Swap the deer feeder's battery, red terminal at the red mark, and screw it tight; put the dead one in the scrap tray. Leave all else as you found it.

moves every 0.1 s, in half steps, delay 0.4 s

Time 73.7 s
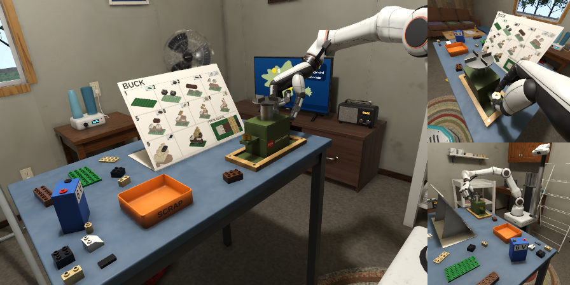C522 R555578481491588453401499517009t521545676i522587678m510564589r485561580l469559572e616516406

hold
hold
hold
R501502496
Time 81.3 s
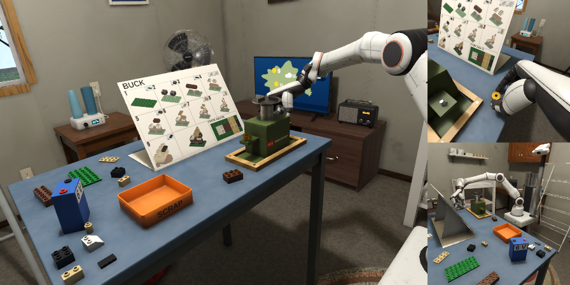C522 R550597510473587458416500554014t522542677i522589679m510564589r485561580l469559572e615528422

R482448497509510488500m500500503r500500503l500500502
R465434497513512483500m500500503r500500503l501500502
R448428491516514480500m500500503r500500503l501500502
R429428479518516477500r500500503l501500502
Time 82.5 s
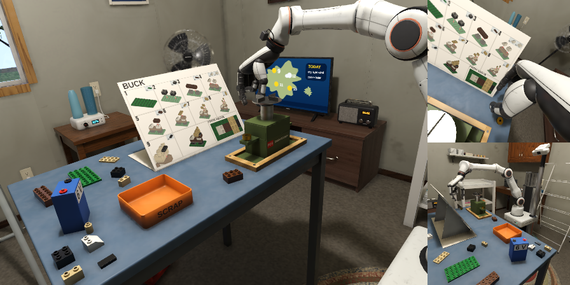C522 R529568504492598481431509572023t522535677i521598678m509561605r486558593l469556584e604516401

R474486396516516474500
R482494390516516474500
R490506391516518474500
R502524396514518473500
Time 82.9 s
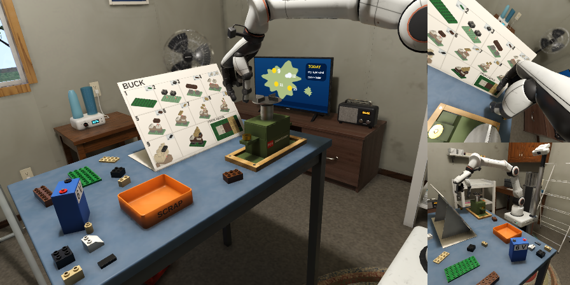C522 R516558485510599496444509583023t522535677i521598678m509561605r486558594l470555585e602511387

R507540404514516473500
R508552428511514476500
R509558450509514478500
R506554472505510482500
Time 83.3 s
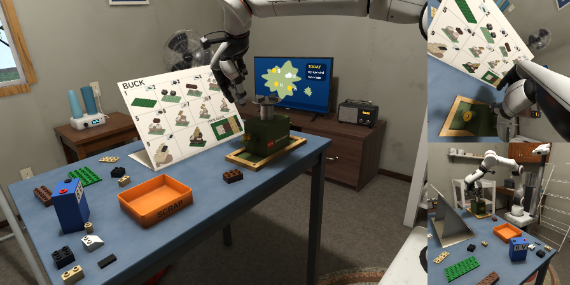C522 R512556465525597507455505589023t522535677i521598678m509561605r486558594l470555585e601508376

R505542487502506488500
R505522493500504494500
R505508498
hold
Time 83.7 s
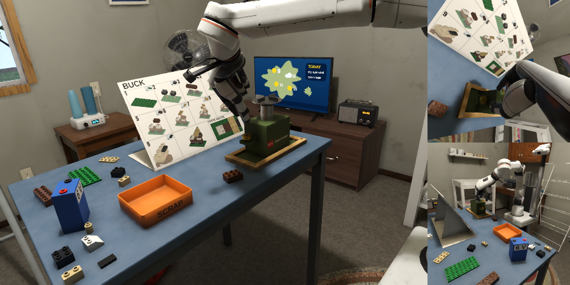C522 R514563448541590514467500594023t522535677i521598678m509561605r486558594l470555585e599508372

hold
hold
hold
hold
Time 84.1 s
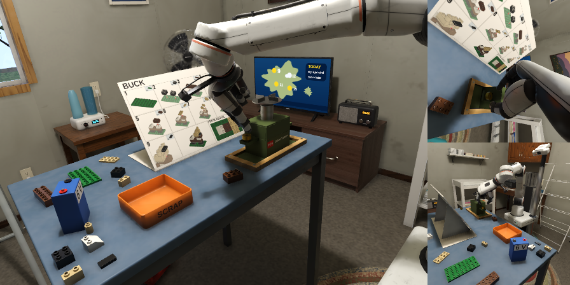C522 R514569445548587515471499596023t522535677i521598678m509561605r486558594l470555585e596509372

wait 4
R504502501
hold
hold
hold
R509508505500508500500t500501500
R511514511500518500500t500505499i501495499m500501499r500500499l500500499
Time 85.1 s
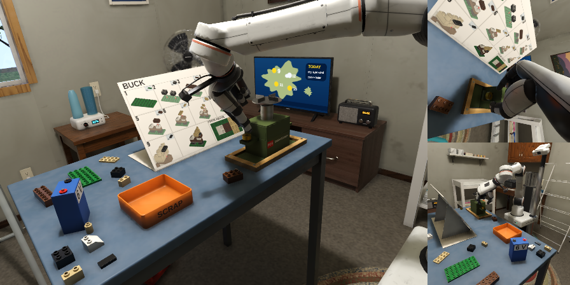C522 R515570445548587514471500596023t522535677i521598678m509561605r486558594l470555585e596509372

R514522514500526500500t500502500i500498500m499501500r500499500l500500501
R514524514500530500500t500503500i500498500l501500500
R510528512500532500500t500507499i500493499m500500497r500500497l500501497
R505530508500528500500t499500500i500499500m500500501r500501500l501500500
R504526506501522498500t499497500r500500501l500500501
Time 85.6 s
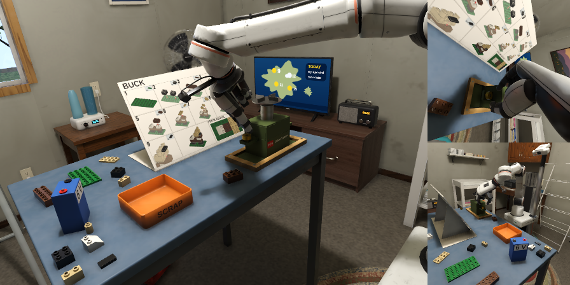C522 R516571446548587511477500597021t522537676i522597678m509562605r486558593l470555584e594510373

R504518501501516498500i499503501
hold
R502502501498502499500
hold
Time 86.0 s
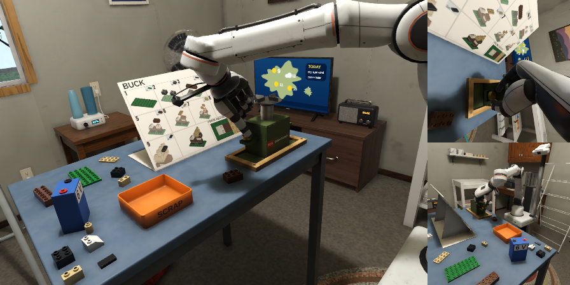C522 R517576448549587502497500600014t522542676i522592677m509562603r486557592l470556583e587514377

R504502500500500500500
R504502500
hold
hold
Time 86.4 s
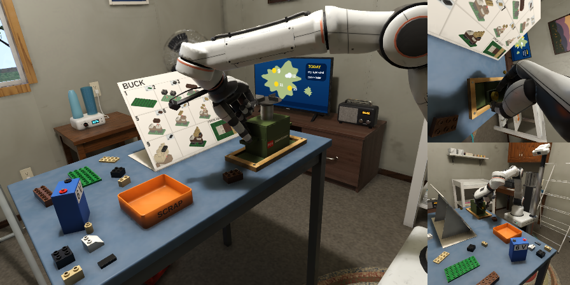C522 R517579448550587497507500600020t521538676i521596678m509562605r486557594l470556584e584515378

hold
hold
R501500498t501505501i501494500
R499500497500498500500
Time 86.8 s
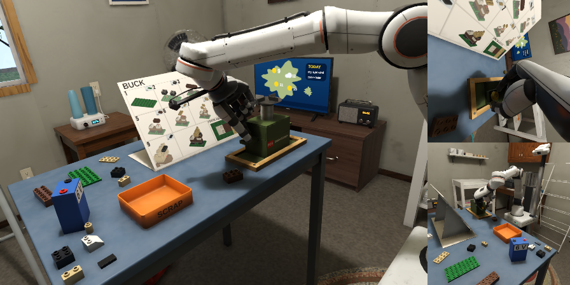C522 R517579448550587497507500600020t521538676i521596678m509562605r486557594l470556584e584515378

Rt500505500i501494500m499500500
R503502499500496500500t500506500i501494500
R504502500500496500500t500501500i500497500
R503500497500492500500t501508497i500492497m501500499r500500499l500500499
R503502497500476500500t501516495i501484495m501500495r500500496l501500496
R504500495499456502500t501517495i502483494l501501496
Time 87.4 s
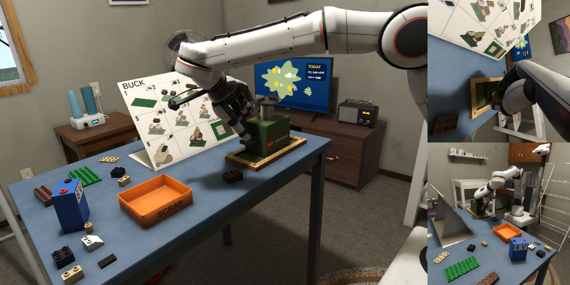C522 R517579448550587497506500600013t522542677i523590679m508562605r486557594l470556584e584516378

R505498491499438502500t501519495i503482494m500500495r500500496l501501496
R506500490501426503500t500520494i503480493m500500496r500500496l501501496
R506500490500418504500t500521494i503479493m500500496r500501496
R510500491500414504500m500500496r500501496l500501497
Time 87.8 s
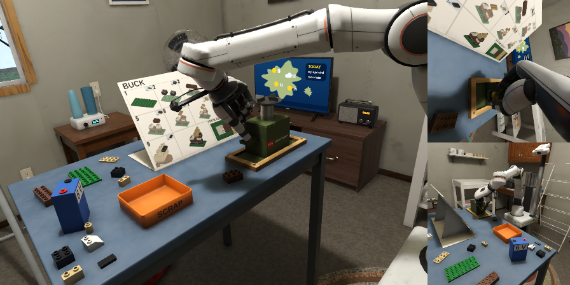C522 R517579448551586502497500600010t522544676i522588678m509562603r486557592l470556583e587514377

R512500492500416504500m500500496r500501496l500501497
R511500494500428504500m500500496r499501496l500501497
R508500495500444506500i504478492m500500496r499501497l500501497
R508500497499456504500t499519494m500501496r499502498
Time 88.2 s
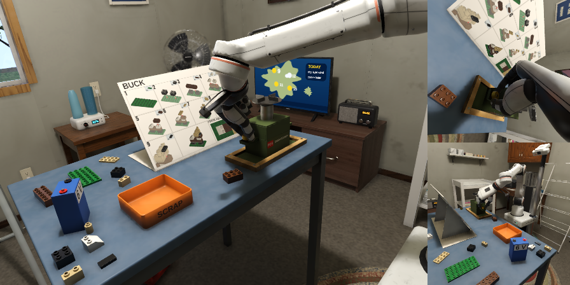C522 R517579447544586526446501584009t523545676i522587678m509562597r486557586l470557578e607506369

R507500498499460504500
R507500498499460504500m500501498r500502498
R508498501499460502500
R508498501499462502500
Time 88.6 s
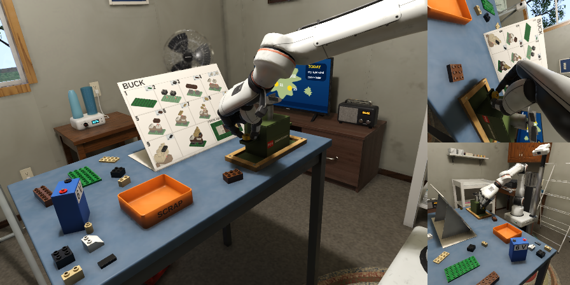C522 R518579447524586545411501545008t523546676i522588678m509563592r486558581l469559574e625504362

R508498501499466502500
R507500503499468502500
R504498501499476502500
hold
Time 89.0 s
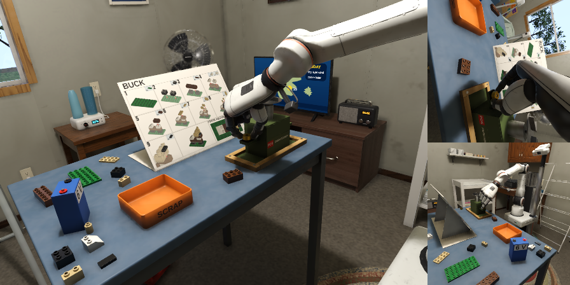C522 R518579447509586550401501517009t522546676i522588678m509564589r486560580l469559573e631504358

R501498503498498499500t499518494i503480493r500501499
Rt499511497i502486496l500501499
Rt498508498i501489497
Ri501490497
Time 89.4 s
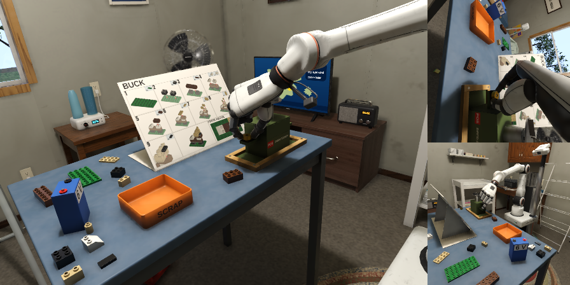C522 R518579447497586550400500494009t522546676i522588678m509564589r486560580l469559573e632504356

R502500501500502500500t499504499i500495499l500499500
R502500501500506500500t500501500i501500500l500499501
R500500500500516500500t500499500i500501500
R498502499500528500500t500499500i500501500
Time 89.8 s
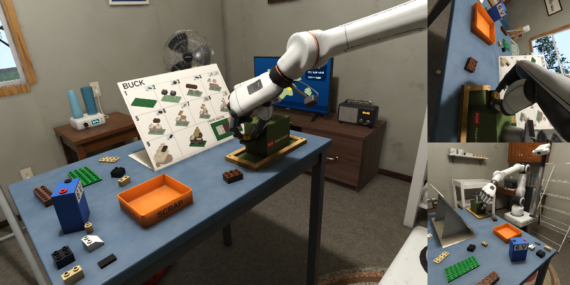C522 R518579447497587550400500493010t522545676i522588678m509564589r486561579l469560572e631504356

R496502499500534500500t500498499i499501499l501500500
R496502499500536500500t501496499i500503499
R496502499500538500500
R496502500502540501500t500497500i500502500m500500503r500499502l501499502
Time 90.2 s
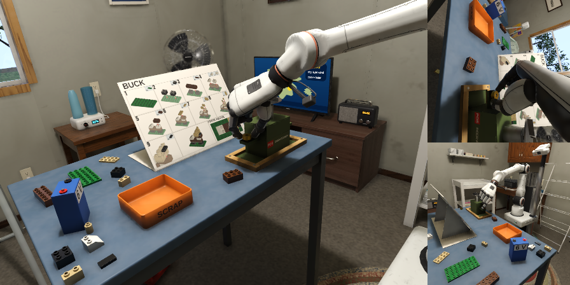C522 R518578447499587550400500497011t522544677i522590679m509564589r486561579l468559572e631504357

R497504501503540499500t499499501m500499508r500499505l501498505
R497504501501540498500m500499508r500497510
R495502502501544498500m500496507r500499506l501498507
R494502504501558498500i499500500m499498506l500500505
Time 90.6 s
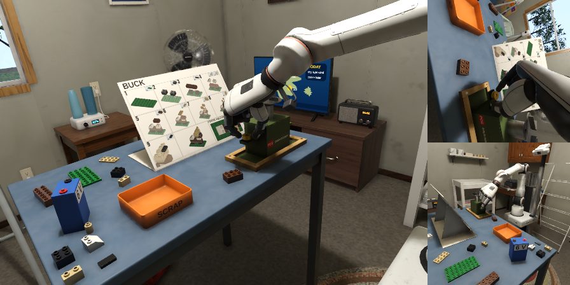C522 R518578447513587547403500526017t523540676i522593678m509564589r486561579l469559572e630504359

R493504506501576498500m499499505r500500503l500500504
R495504507501582498500l500500502
R495504507500584496500m500501503r499500503l501500502
R499504508500582496500r500500503l501500502
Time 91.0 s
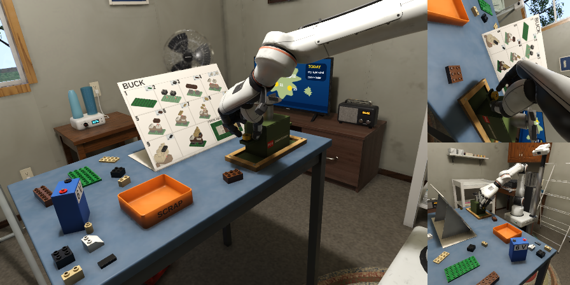C522 R517578447527587541416500554018t522539677i522594678m509561598r486558588l469556578e623504363

R499506508500580496500m500501502r500499502l501499502
R502506507498576495500m500501502r500499502
R502506505498562495500r500499501
R504506501498532495500
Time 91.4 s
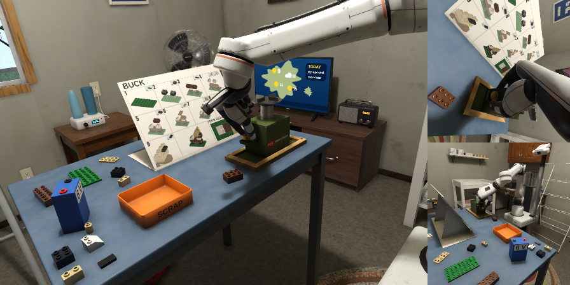C522 R517578448544588520460499592017t522539677i521595678m509560603r486558591l469556583e603507370

hold
R503504497499500497500
R503504499
hold
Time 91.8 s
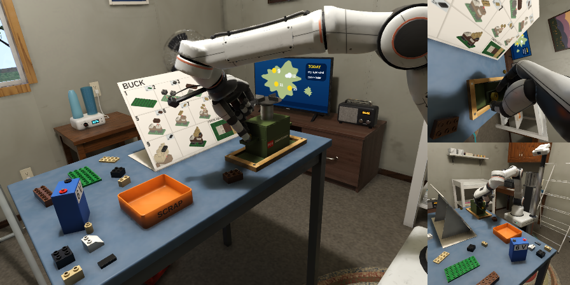C522 R517578448548588494514499599018t522539677i521594678m509561605r486557593l470555585e582517380

hold
hold
hold
hold
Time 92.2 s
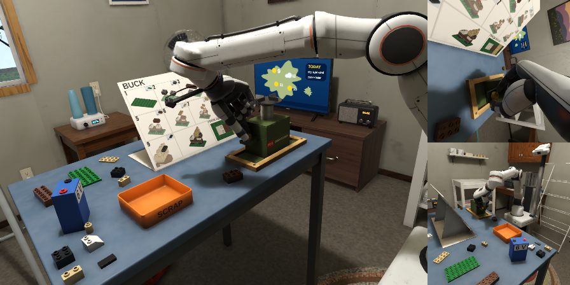C522 R517578448549587491518500598018t522539677i521594678m509561605r486557594l470555585e580518381

R504502500t499505500i500496500
R504502500500498500500i501496500m499501500
Rt500505500i501496500
R504500500500496500500t500500499i501496500
R504500500500494500500i500496500
R504500500500490500500t500501500i499500500
R503502497500474500500t501508499i500496499m501500499r500500499l500500499
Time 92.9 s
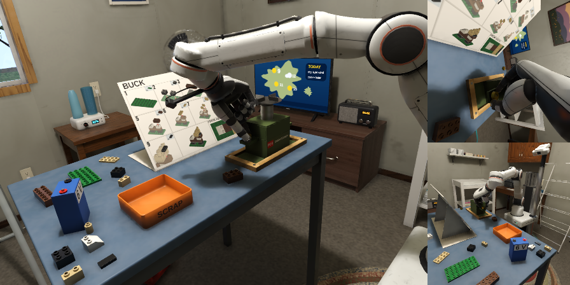C522 R517579448549587492517500599013t521543677i522591678m509562605r486557594l470555585e580518381

R503502493499456502500t501513497i501491497m501500495r500500496l501500496
R504500491501438503500t501516496i501486496r500500496
R504500489501424503500m500500495r500500496l501501496
R504500489500418504500i502486496m500500496r500500496l501501496
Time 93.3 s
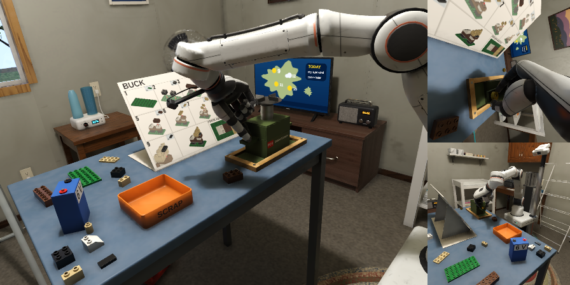C522 R517578448550586494512500599013t521542676i522589678m508562605r486557594l470555585e582517380

R508500490500416504500m500500496r500500496
R510500491500414504500m500500496r500501496l500501497
R510500491500422506500m500500496r500501496l500501497
R508500495500440506500m500500496r499501496l500501497
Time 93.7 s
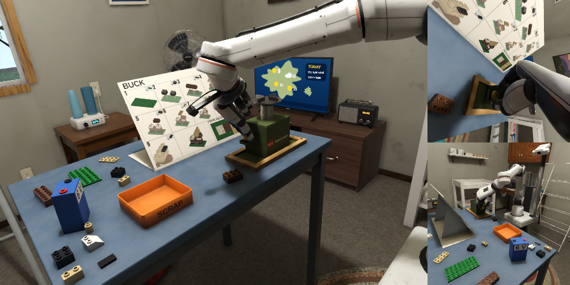C522 R517579448549586515470501595009t522546676i522588678m509562600r486557589l470556581e597509372

R508500497499454504500t499513496m500500496r499501497l500501497
R508500497499458504500m500501496r499502498
R507500498499460504500r500502498l500501498
R507500498499460504500
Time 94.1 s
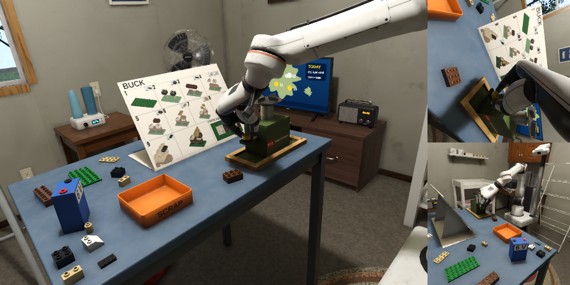C522 R518579447529586542417501556008t522546676i522588678m510563594r486558583l470557575e620504364

R507500498499460502500r500502499l500501499
R506500500499462502500
R506500500499466502500
R506500500499468502500
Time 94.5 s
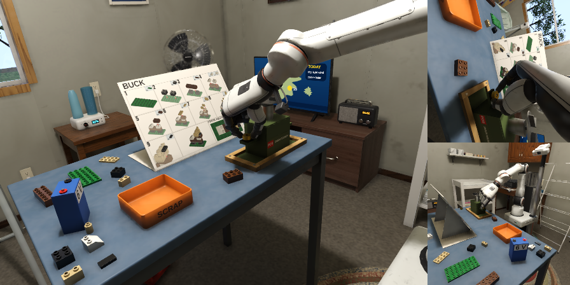C522 R518579447515586548404501527009t522546676i522589678m510564589r486560580l469559573e629504359

R504498501497478501500
R502498501
Rt499509498i502487496
R500500500500500500500t498511497i502486495
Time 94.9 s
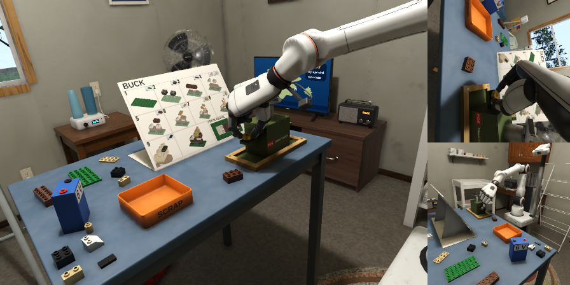C522 R518579447500586551400500500009t522546676i522589678m510564589r486561580l469560572e632504357

Rt499510497i502488496
R501500498500502500500t500504499i501496499
R501498498500508500500t500501500i500501501
R499500497500518500500t500499500i499502501
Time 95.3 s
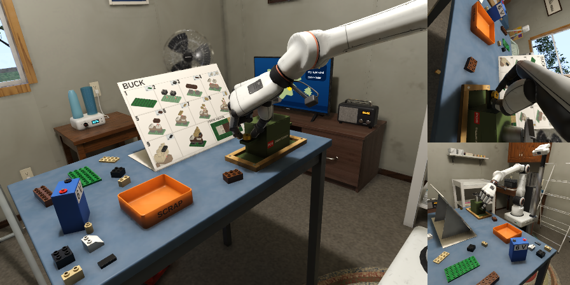C522 R518579447497587550400500493009t522546676i522588678m510564589r486561580l469560572e631504356

R499502497500528500500i499502500
R496502499500534500500t501498499i500502499
R496502500500538500500i500502499
R496502500500540500500t500498500
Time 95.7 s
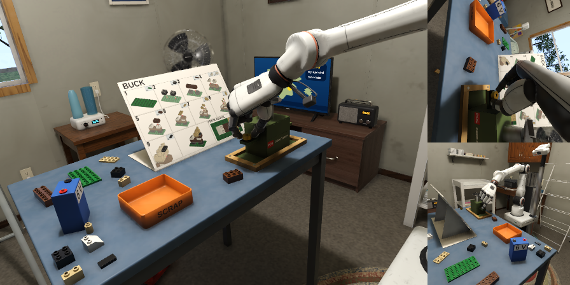C522 R518578447499587550400500498012t522544677i522590679m510564589r486561580l469560572e631504356

R496502500502540501500m500500502r500499501l500499501
R497502501503540499500m500499507r500496504l501498505
R497504503501540498500t500499500m500499505r500496506l501498504
R497504503501544498500m499499509r500498508l501498507
